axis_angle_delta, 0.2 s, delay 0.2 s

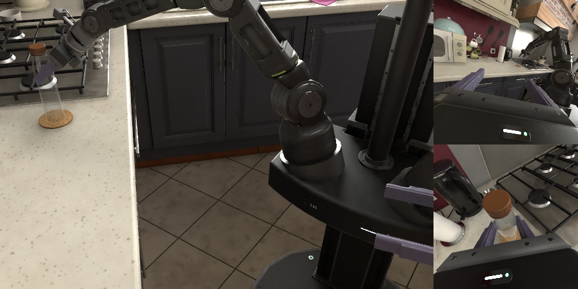R 304 -855 154, 26 -70 -66, -94 -35 0, 50. L 369 106 208, 18 -98 -7, -98 -18 0, 110. Camera 925 155 721, -66 -45 -60, -56 83 -1

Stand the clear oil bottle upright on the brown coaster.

right position: 0.1 -0.1 -0.5; rotation: 0.92 0.39 0.06 0.2; gripper: 8.8
left position: 0.0 -0.1 0.0
